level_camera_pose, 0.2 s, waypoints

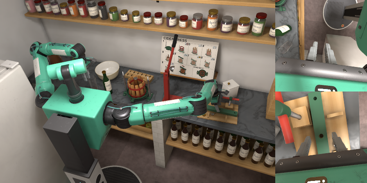R 440 1283 1175, 33 94 -12, -37 0 -93, 58. L -437 941 1205, 2 100 -1, -45 0 -89, 21. Base. Camera 1341, -7 67 74, 99 11 0
R610821544533594488463500407058 L391735551502600499455500411021 B500500500

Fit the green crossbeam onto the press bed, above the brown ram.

R610821544533594488464501407058 L391735551501600499455500411021 B499501500
